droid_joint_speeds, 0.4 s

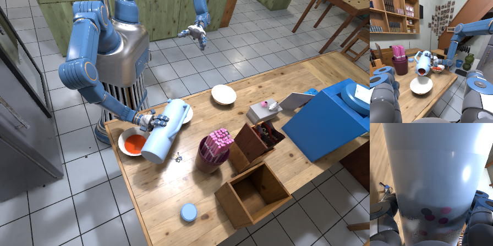R joints 67 70 13 106 -60 -78 -22, 467 -413 162, 100 -6 0, 0 0 100, 103, tips 0 -60 116, 15 65 117, -15 66 117. L joints 28 49 14 104 54 70 -52, 447 65 358, -4 -100 -7, -99 3 12, 115, tips 0 72 116, 15 -71 117, -15 -71 117. Torso joints 304. Camera 604 -888 954, -5 57 -82, 95 29 14

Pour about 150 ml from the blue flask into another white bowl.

[-0.01, -0.03, 0.00, 0.03, 0.01, 0.00, -0.04, 0.23, 0.000, 0.000, 0.000, 0.000, 0.000, 0.000, 0.000, 0.000, 0.000, 0.00, 0.00, 0.00, 0.00, 0.00, 0.00, 0.00, 0.00, 0.000, 0.000, 0.000, 0.000, 0.000, 0.000, 0.000, 0.000, 0.000, 0.000]
